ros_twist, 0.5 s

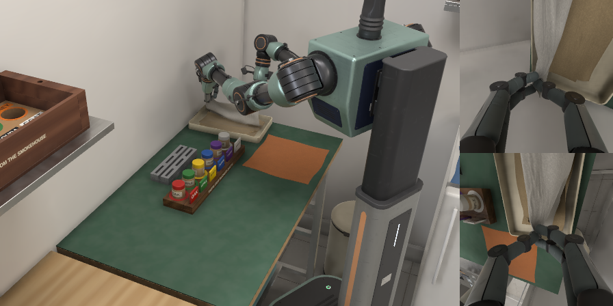R 591 -61 110, -16 28 -95, 51 -80 -32, 0, tips 0 -4 142, 12 6 145, -12 4 144. L 747 44 107, 41 -38 -83, -42 73 -54, 0, tips 0 5 142, 12 -4 145, -12 -6 145. Base. Camera -873 1196 1106, 67 -52 -54, -60 -80 2

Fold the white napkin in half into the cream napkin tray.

right_twist: {linear: {x: -0.006, y: 0.007, z: -0.006}, angular: {x: 0.02, y: 0.03, z: 0.00}}
right_gripper: {position: 0.000}
right_thumb: {thumb_x: 0.000, thumb_y: 0.000, thumb_z: 0.000}
right_index: {index_x: 0.000, index_y: 0.000, index_z: 0.000}
right_middle: {middle_x: 0.000, middle_y: 0.000, middle_z: 0.000}
left_twist: {linear: {x: -0.003, y: 0.005, z: -0.005}, angular: {x: 0.03, y: 0.01, z: 0.00}}
left_gripper: {position: 0.000}
left_thumb: {thumb_x: 0.000, thumb_y: 0.000, thumb_z: 0.000}
left_index: {index_x: 0.000, index_y: 0.000, index_z: 0.000}
left_middle: {middle_x: 0.000, middle_y: 0.000, middle_z: 0.000}
cmd_vel: {linear: {x: 0.000, y: 0.000}, angular: {z: 0.000}}
